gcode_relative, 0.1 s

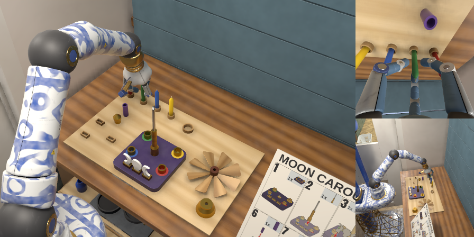R 648 193 79, 33 10 -94, 33 92 22, 30, tips 0 -22 147, 20 11 146, -20 12 146. Camera -69 -437 921, 58 39 -72, 58 -81 3

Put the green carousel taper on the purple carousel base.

G91 G1 X0.0 Y0.0 Z0.0 A0.0 B0.0 C0.0 S21.8
M100 (thumb) 0.0 1.1 0.0
